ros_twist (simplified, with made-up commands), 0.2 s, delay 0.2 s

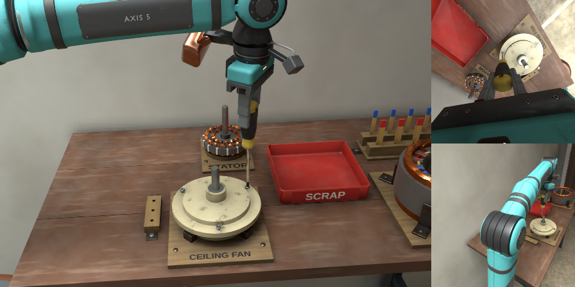R 671 329 230, -5 2 -100, -17 -99 -1, 31. Camera 841 -394 639, -26 80 -53, 95 30 -3

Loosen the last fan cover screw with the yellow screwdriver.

twist: {linear: {x: -0.001, y: -0.001, z: 0.000}, angular: {x: -0.02, y: -0.01, z: -1.91}}
gripper: {position: 0.022}
